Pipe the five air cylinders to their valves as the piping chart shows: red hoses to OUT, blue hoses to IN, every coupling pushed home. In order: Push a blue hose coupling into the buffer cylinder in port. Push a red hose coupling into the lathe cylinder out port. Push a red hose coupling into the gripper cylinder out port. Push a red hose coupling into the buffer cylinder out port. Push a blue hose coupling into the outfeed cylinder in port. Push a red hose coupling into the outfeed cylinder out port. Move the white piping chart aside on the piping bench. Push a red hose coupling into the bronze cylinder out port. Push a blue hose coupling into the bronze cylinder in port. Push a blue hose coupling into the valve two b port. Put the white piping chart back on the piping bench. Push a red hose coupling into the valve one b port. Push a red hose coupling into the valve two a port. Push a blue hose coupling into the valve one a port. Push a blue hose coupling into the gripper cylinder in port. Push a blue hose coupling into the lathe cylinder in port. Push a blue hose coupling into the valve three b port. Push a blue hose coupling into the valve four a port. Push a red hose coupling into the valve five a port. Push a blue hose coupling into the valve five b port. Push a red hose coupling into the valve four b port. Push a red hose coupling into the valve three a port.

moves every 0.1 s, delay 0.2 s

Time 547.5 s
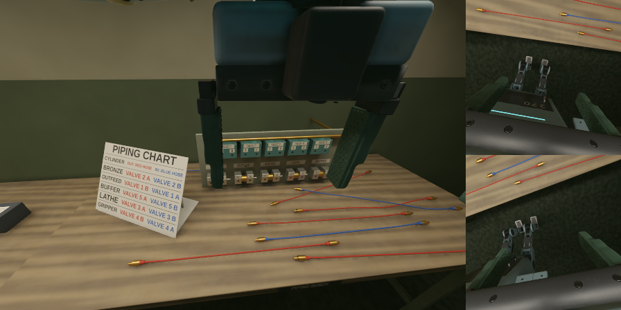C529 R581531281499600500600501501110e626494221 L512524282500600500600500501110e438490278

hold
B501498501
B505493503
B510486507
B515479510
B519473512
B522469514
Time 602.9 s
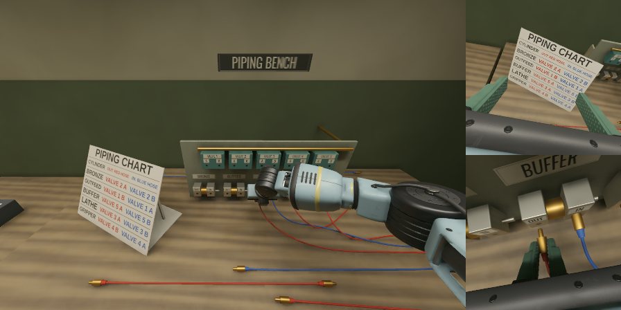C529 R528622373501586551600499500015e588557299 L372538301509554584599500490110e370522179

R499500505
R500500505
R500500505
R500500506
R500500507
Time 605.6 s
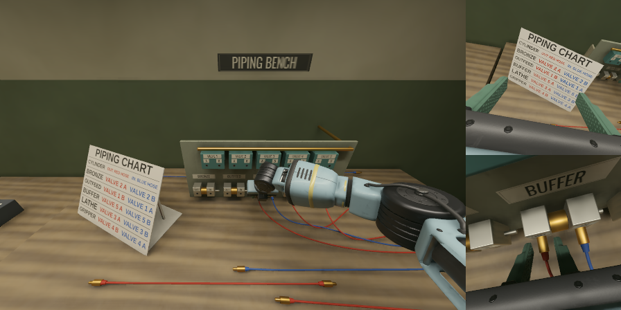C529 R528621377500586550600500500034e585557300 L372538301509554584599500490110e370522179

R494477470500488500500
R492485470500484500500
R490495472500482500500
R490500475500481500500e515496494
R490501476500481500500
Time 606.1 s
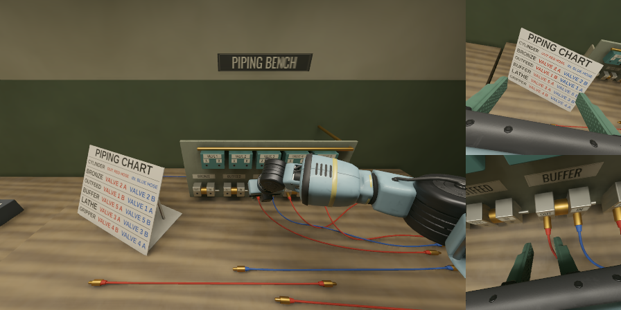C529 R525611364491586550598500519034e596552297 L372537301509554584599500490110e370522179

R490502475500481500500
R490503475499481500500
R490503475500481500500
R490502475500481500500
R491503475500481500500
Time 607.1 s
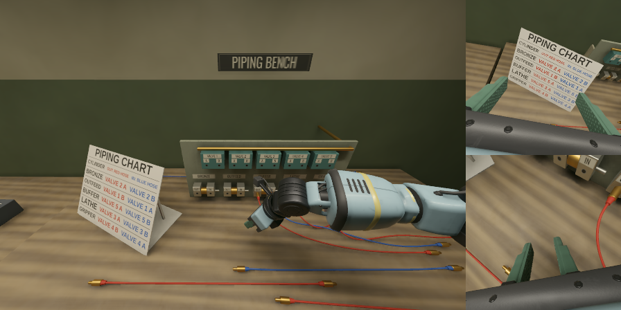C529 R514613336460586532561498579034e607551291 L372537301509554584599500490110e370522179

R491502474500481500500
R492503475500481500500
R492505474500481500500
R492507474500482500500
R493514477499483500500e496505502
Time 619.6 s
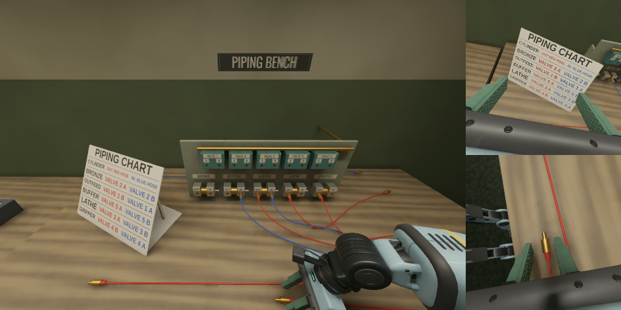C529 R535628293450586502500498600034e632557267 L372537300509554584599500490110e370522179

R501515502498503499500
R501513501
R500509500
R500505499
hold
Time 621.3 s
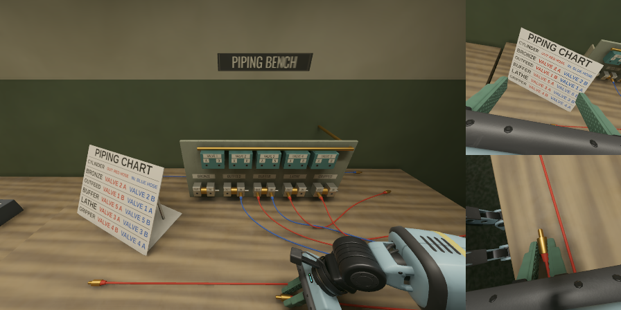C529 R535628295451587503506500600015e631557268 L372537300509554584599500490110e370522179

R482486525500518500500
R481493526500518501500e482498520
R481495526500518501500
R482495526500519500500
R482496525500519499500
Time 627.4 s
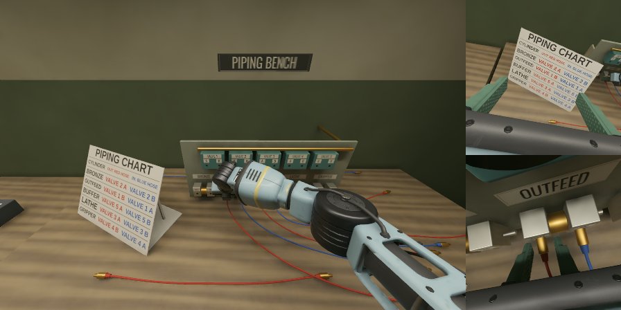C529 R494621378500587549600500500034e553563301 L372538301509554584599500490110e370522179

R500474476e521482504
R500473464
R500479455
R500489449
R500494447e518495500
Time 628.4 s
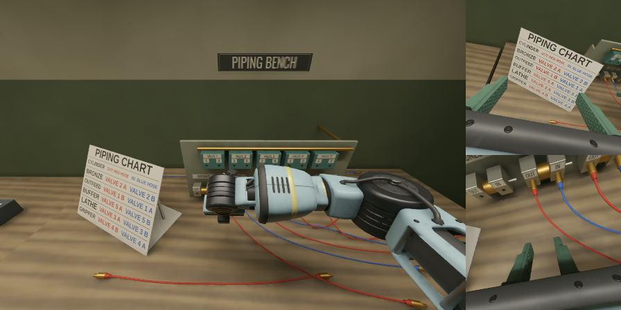C529 R494607336499587550600501500034e572554303 L372537300509554584599500490110e370522179

R499498450e493502501
R499496455e491500500
R500499463e491502501
R499498474e491501500
R500500486
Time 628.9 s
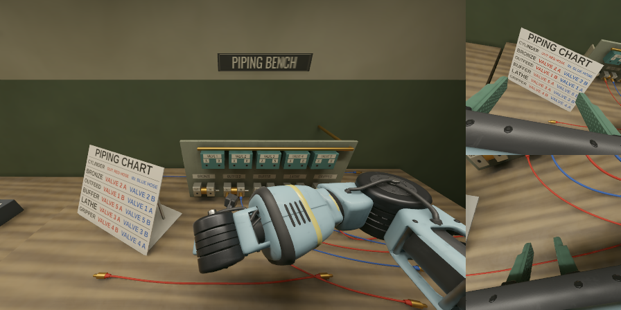C529 R494605310499587550600501500034e569554303 L372537301509554584599500490110e370522179

hold
R500502499
hold
hold
B501503502
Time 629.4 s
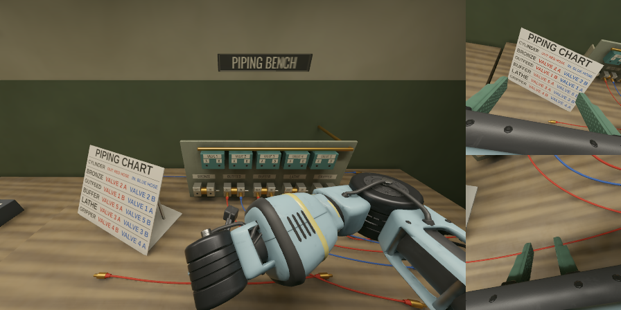C529 R494605305500587549600501500034e567555303 L372538301509554584599500490110e370522179

B503507506
B506512510
B508517513
R499500501 B510522516
B512525520
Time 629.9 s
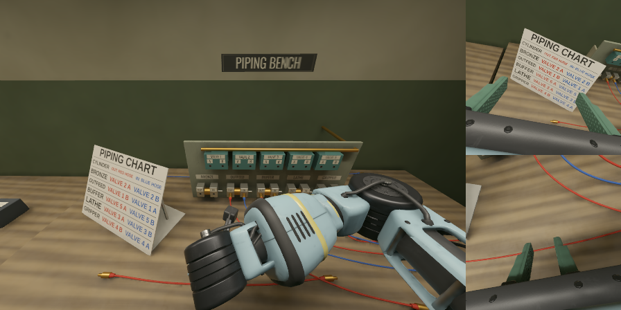C529 R494605305499587549600501500034e565555304 L372537301508554584599500490110e368522179

B514529523
B515532525
B515534527
B516535529
B517537530
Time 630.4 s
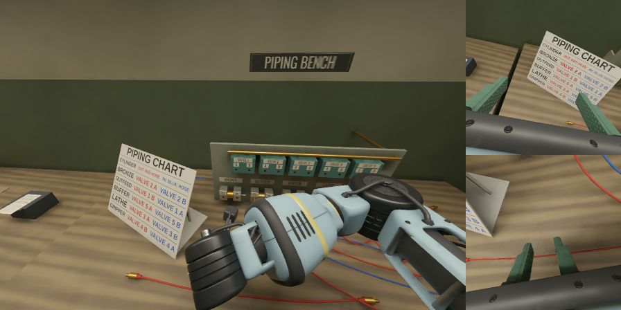C529 R494605305500587549600501500034e564555305 L372538301508554584599500490110e368522179

B517537529
B517537529
B516536528
B515534527
B514531525
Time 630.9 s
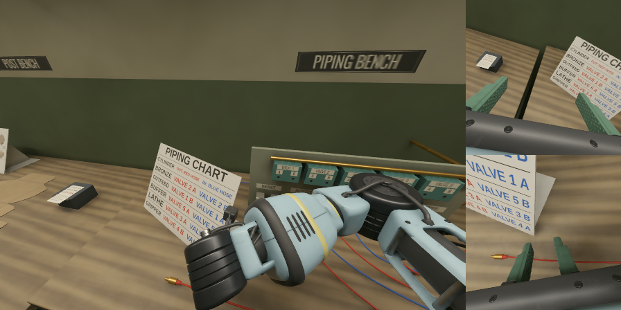C529 R494605305500587549600500500034e565555304 L372538301509554584599500490110e368522179

B513529523
B512525520
B510521517
B508517513
B506512509
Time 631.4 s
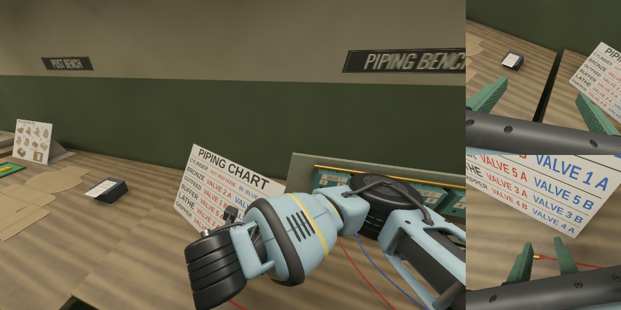C529 R494605305500587549600500500034e566555304 L372538301509554584599500490110e369522179

B504507506
hold
hold
hold
hold
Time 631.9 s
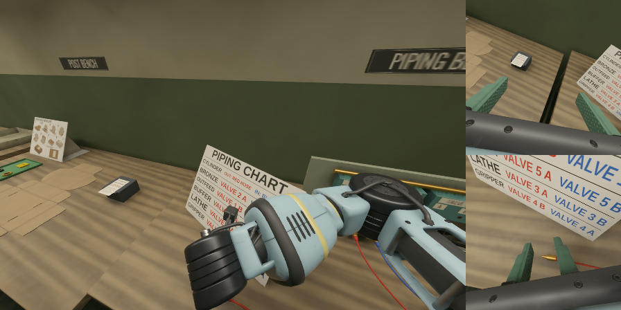C529 R494605305500587549600500500034e568555303 L372538301509554584599500490110e370522179

hold
hold
hold
hold
R502492507500497502527
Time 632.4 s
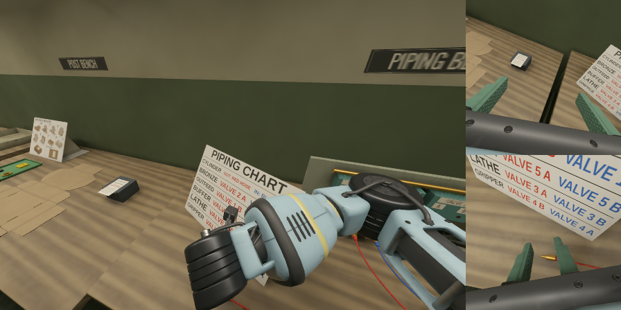C529 R494605305500587549600500500034e568555303 L372538301509554584599500490110e370522179

R505483515500494504500
R508474522500492505500
R510468528500489507500
R511464531499488508500
R511464531499488508500e538487490
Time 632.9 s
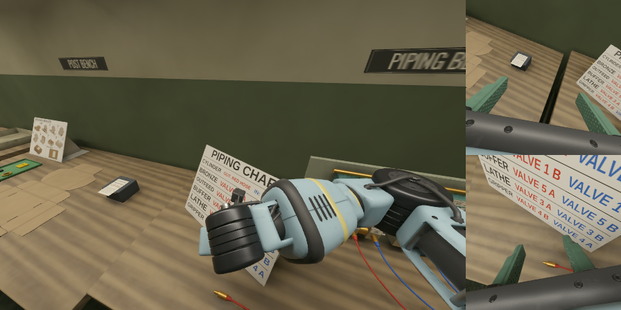C529 R497594314487587548599508512061e580551302 L372538301509554584599500490110e370522179

R511465532499488508500
R511467533498488507500
R512468535498488507500
R512470536498488508500
R513473536498488508500
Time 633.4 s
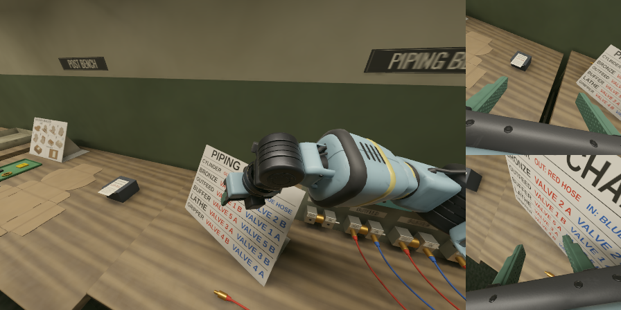C529 R503575332465585540591522534061e597546296 L372537301509554584599500490110e370522179

R513474537497488507500
R513475538497488507500
R513477538497488507500
R513480538497488506500
R513481537497489505500
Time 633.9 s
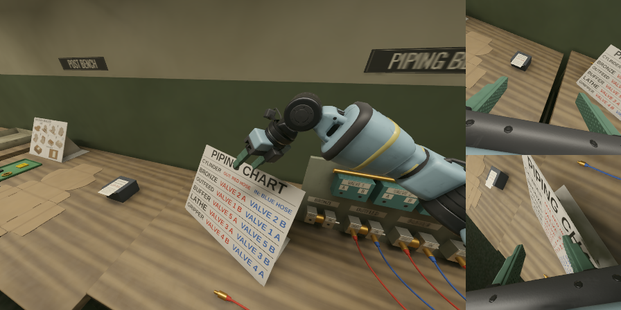C529 R510561352446580524577537551061e597547296 L372537301509554584599500490110e370522179

R511484532497491504500
R508488526497492504500
R507490523498493503500
R506495520498494503500
R499509511498495503500
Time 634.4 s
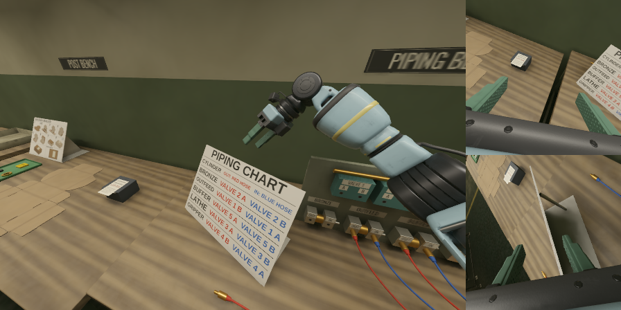C529 R516553369436577508564547561061e583541301 L372537301508554584599500490110e370522179

R494524502498496502500
R492526496e506515500
R494519494
R497511495
hold
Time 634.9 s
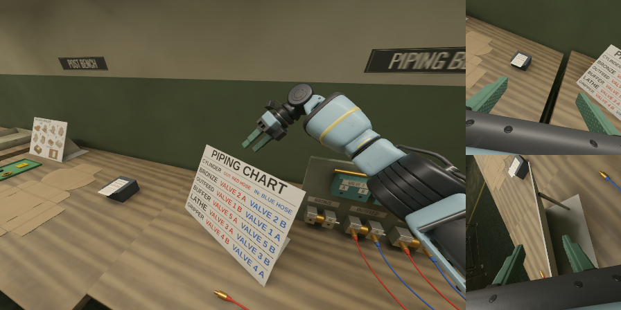C529 R513561370433575502558550564061e579545302 L372538301509554584599500490110e370522179

hold
hold
R501504496
R502509491
R502515487
R498519486
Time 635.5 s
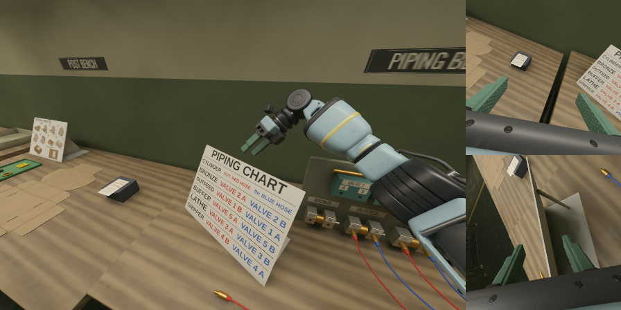C529 R513564368434575502558550564061e583548301 L372538301509554584599500490110e370522179

R491521491
R486519497
R486516500
R490511501
R495506500
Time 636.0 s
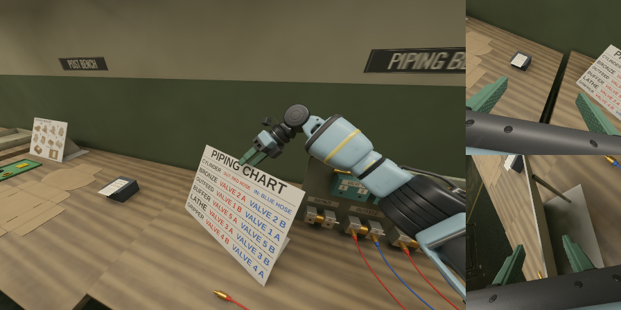C529 R509574364433575502558550564061e586556300 L372538301509554584599500490110e370522179

hold
R500500500
hold
R500500500500499500460
R500500500500500500460
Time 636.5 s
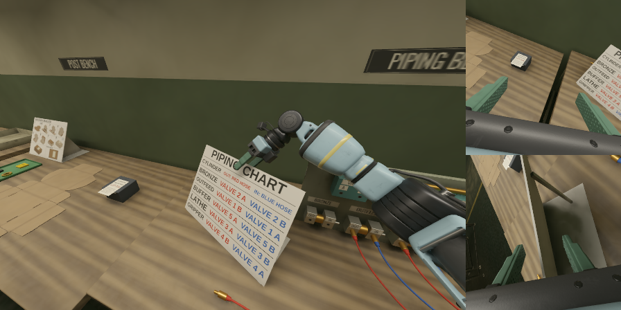C529 R507576364433575502558550564061e585556300 L372538301509554584599500490110e370522179

R500500500500500500460
R500500500500500500462
hold
hold
hold
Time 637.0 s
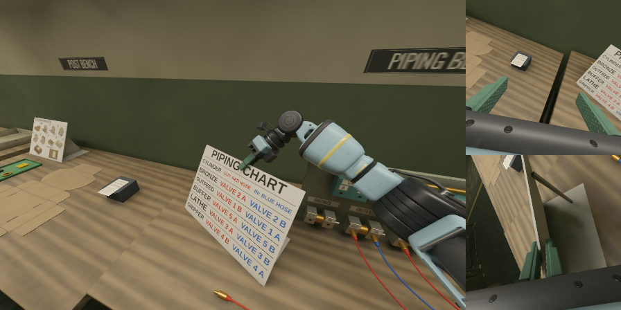C529 R507576364433575502558550564003e585556300 L372538301509554584599500490110e370522179

hold
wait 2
R500494500
R499487500500501500500
R491480495500506500500
R483481490499513501500e509491498
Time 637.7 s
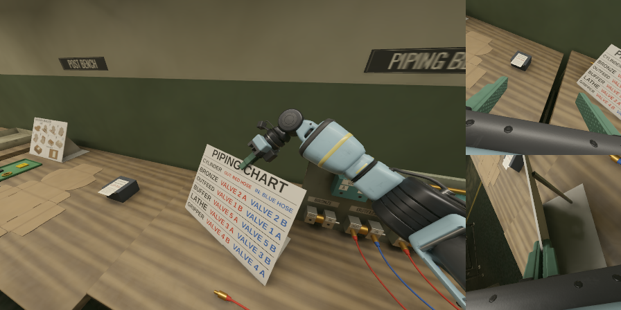C529 R507573364434575503559550564003e584555300 L372538301509554583599500490110e370522179

R478488486499516501500e510493497
R477495485499516501500e507496498
R477498486499517501500
R477499486499517500500
R476498485499517500500
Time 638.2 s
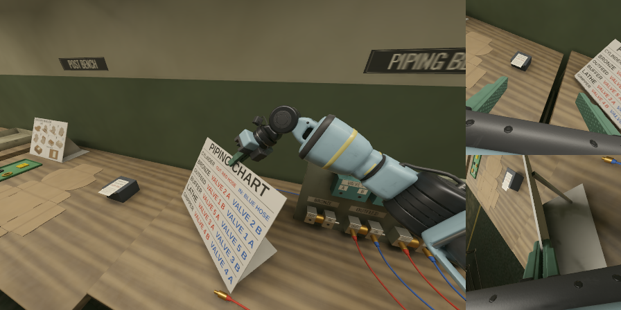C529 R496569357437574522575550543003e589552299 L372538301509554583599500490110e370522179

R476499485499517500500
R476499485499517501500
R475499485498517501500
R473499484498517500500
R472499484499517500500
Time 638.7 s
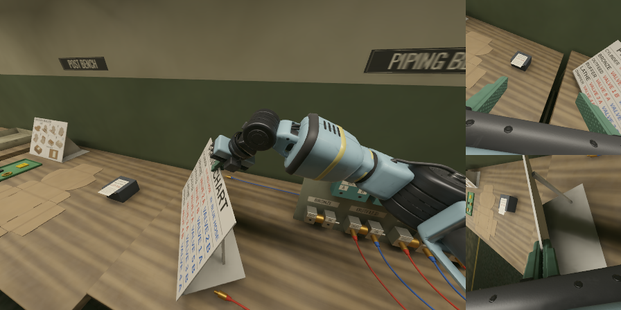C529 R483568350448575542585550516003e582547301 L372538301509554584599500490110e370522179

R472499484500517501500
R473500484499518501500e464488502
R473499485499518501500e461487500
R474501485499516501500e460492499
R479508487499513500500e467498498
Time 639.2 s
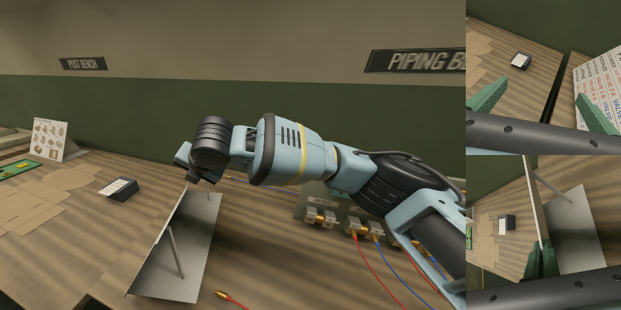C529 R468568341466575557586550485003e562541303 L372538301508554584599500490110e370522179

R485514491500509500500e476503498
R492513495501504501500e489505499
R498513498
R501507499
hold
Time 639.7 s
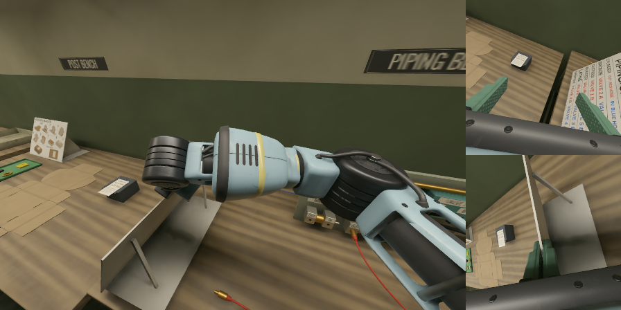C529 R461575337475575561582550473003e552542302 L372538301509554584599500490110e370522179

R500499500
hold
R500499500500501501500
hold
R500500500500500500531
hold
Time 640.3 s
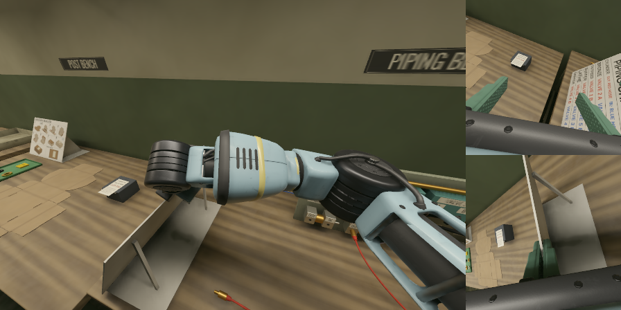C529 R461575337475575561582550473003e552542302 L372538301509554584599500490110e370522179

hold
hold
hold
hold
hold
hold
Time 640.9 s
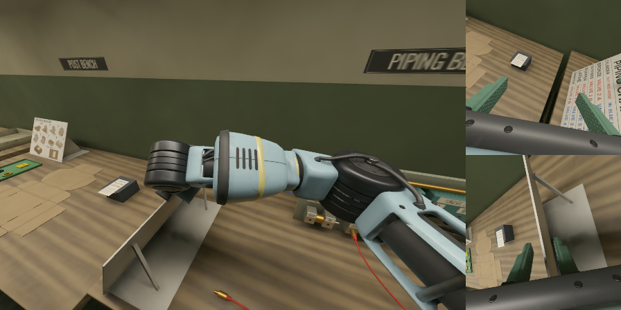C529 R461575337475575561582550473034e552542302 L372538301509554584599500490110e370522179

R502495496
R504487490
R508484482500497499500
R512488475499492497500
R514497475499488496500
R514507480499485495500e523501502
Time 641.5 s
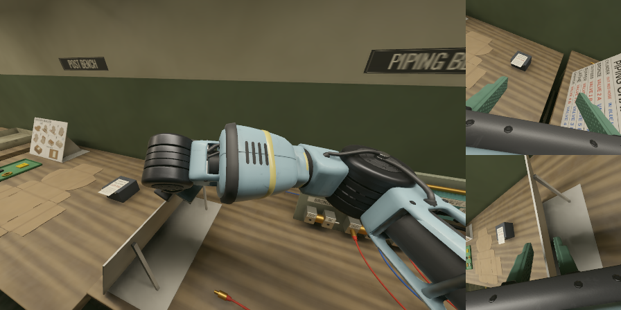C529 R464570330473576559585548477034e556539302 L372538301509554584599500490110e370522179

R512516483499483494500e522503501
R511519485499483494500
R511519486500483494500
R511522487500483494500
R511521487500483494500
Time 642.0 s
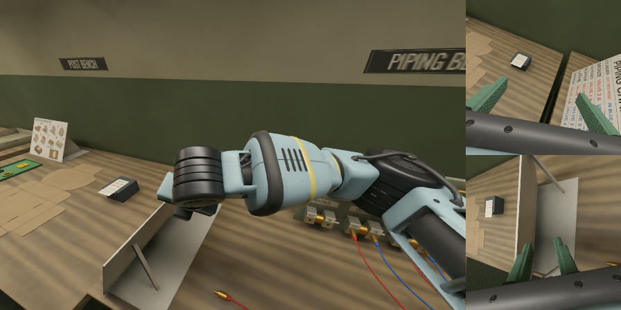C529 R471578320464580549592538504034e567542303 L372538301509554584599500490110e370522180

R511520486501483494500
R511519487501484495500
R511520487501484495500
R512521487502483494500e515505498
R512520487503483494500e515503498
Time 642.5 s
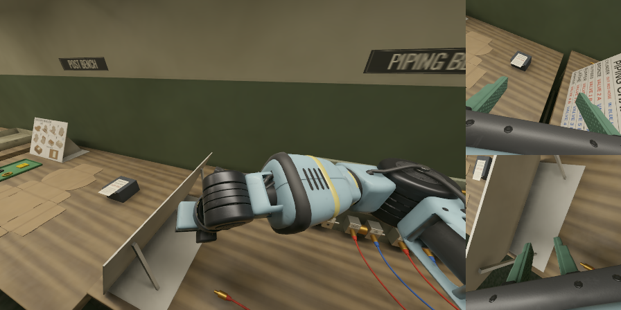C529 R477589313459583538590528534034e576548302 L372538301509554584599500490110e370522180

R511520487503483495500e514505498
R511520487503484495500
R512520487503484495500
R512519487504483496500
R512520487504483496500
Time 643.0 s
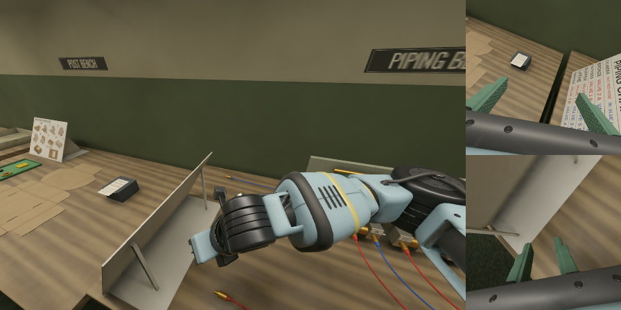C529 R484600306457585530576517562034e584550301 L372537300509554584599500490110e370522179

R511520487504483496500
R511522487504484496500
R512523487505484496500
R511527489505485497500e510508496
R509532490504487498500e508512496
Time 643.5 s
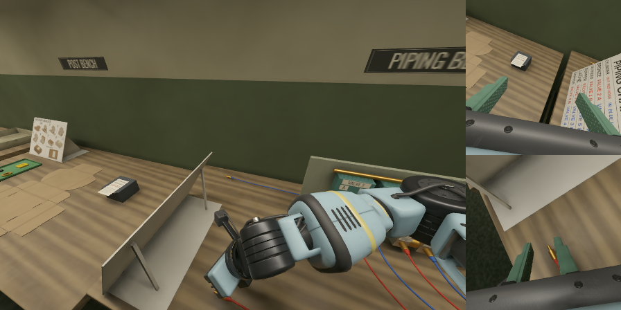C529 R490611299455586523553505584034e591555299 L372537301509554584599500490110e370522179

R506532493503491499500
R503527497501496499500
R501519499
hold
hold
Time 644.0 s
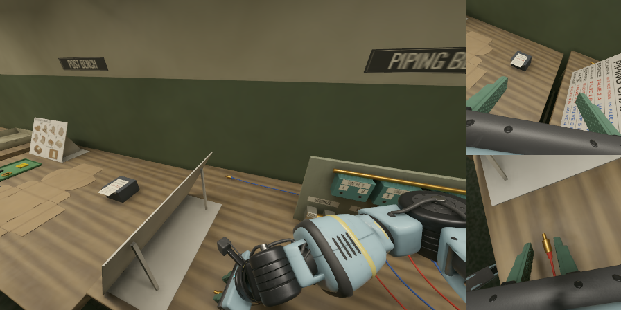C529 R493626296454587520541500591034e593562297 L372538301509554584599500490110e370522179

hold
hold
R501509502500496500496
R502517502501492500500
R502519501500494500500
R501515500500497500500
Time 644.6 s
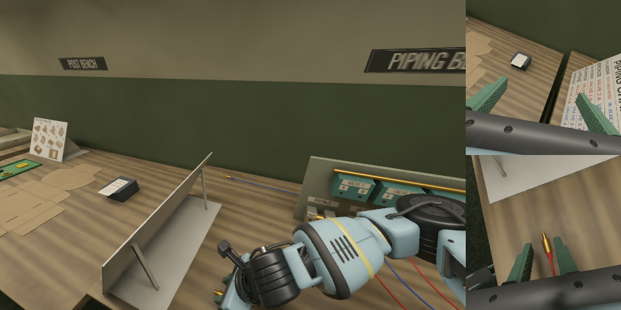C529 R493629296454587519537500593030e593564297 L372538301509554584599500490110e370522179

R501510500
R500506500
hold
hold
R500500500500500500470
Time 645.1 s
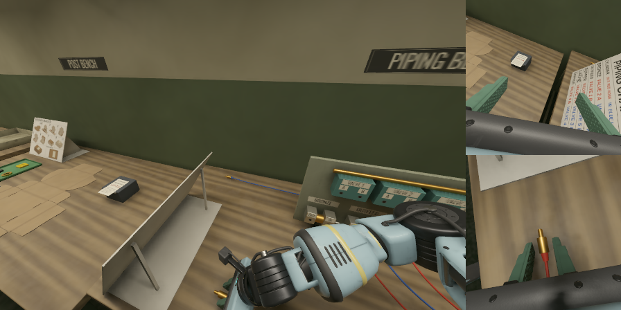C529 R494635296453587517533500594030e593567296 L372538301509554584599500490110e370522179

hold
hold
hold
hold
hold
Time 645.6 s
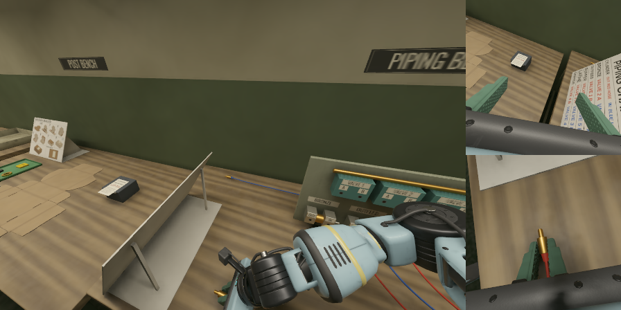C529 R494635296453587517533500594015e593567296 L372538301509554584599500490110e370522179

R500488500e500489502
R502476501500501500500e503481502
R509469504500506500500e510480499
R518469507500512500500e516483496
R524476509500516500500e520488493
R527487510500518500500e520495491
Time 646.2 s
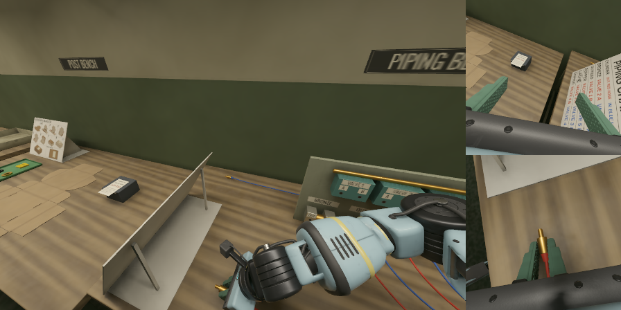C529 R496625297454586520539500592015e598559296 L372538301509554584599500490110e370522179

R527493511500519500500
R528495511499519499500
R528495510499519499500
R528496510500519500500
R528497510500519500500
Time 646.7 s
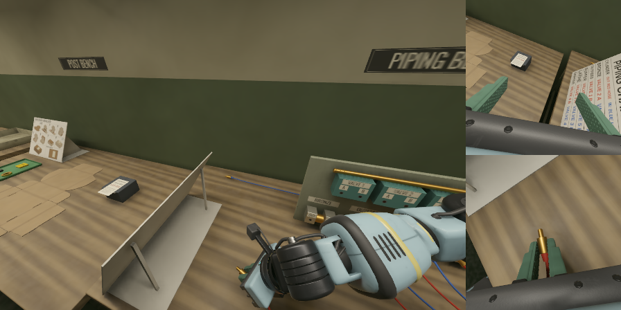C529 R511618303464587534568500573015e608558290 L372537300509554584599500490110e370522179

R529496510500519500500e514498489
R528495510500519499500e513496491
R528495509500519499500e512496491
R529496509500519500500e512498490
R529496509500519500500e512498490
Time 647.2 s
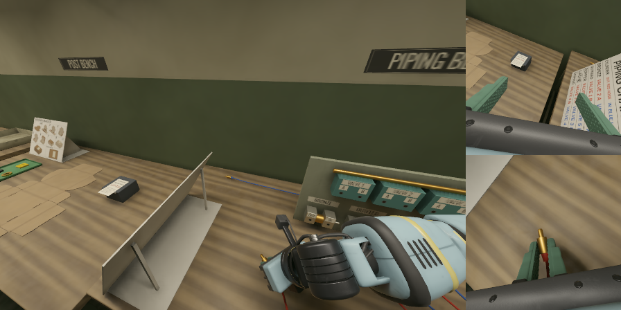C529 R527616309478587544590500544015e616557284 L372538301509554584599500490110e370522179

R529496509500519499500e510497492
R528495509500518499500
R528496509500518500500
R529496509500519500500
R530497509500519499500
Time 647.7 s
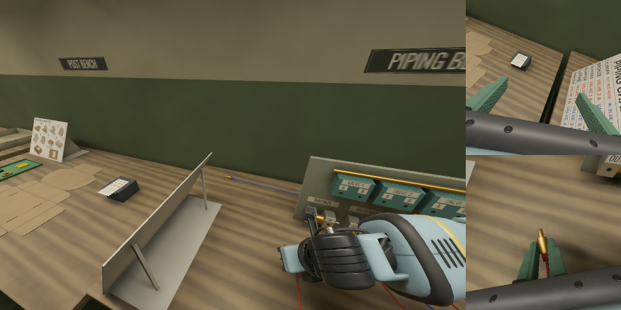C529 R543614313495587549600500510015e622556279 L372538301509554584599500490110e370522179

R530498512500519499500
R532502519500519500500e508498492
R532508525500517500500e506499493
R526515531500511500500e502503497
R518520534e498506501
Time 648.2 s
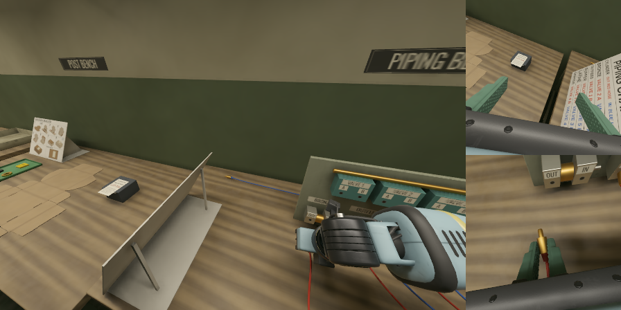C529 R559613321513587548597500474015e627556274 L372538301509554584599500490110e370522179

R512519530500501500500
R507513522
R503507511
hold
hold
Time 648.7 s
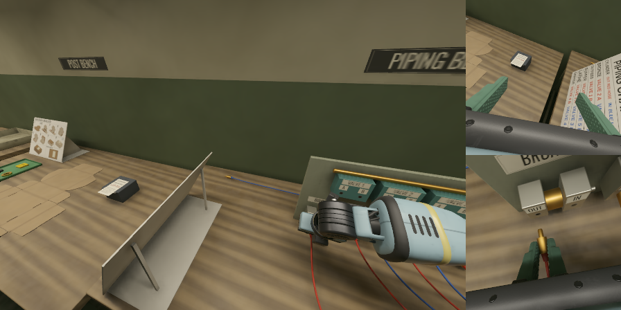C529 R567622336516587547594500467015e625558275 L372538301509554584599500490110e370522179

hold
hold
R501500502
R503499504
R503499505
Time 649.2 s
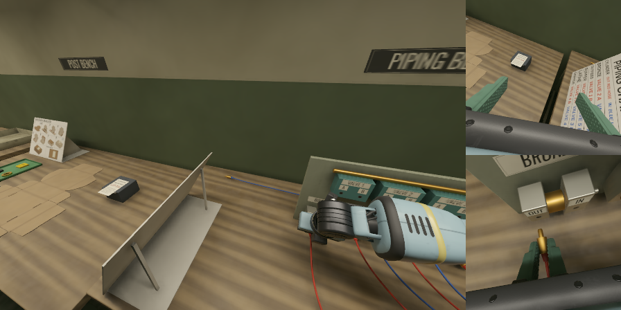C529 R567622336516587547594500467015e625558275 L372538301509554584599500490110e370522179

R503500505
R503500505
R502500505
R502499505
R502500506
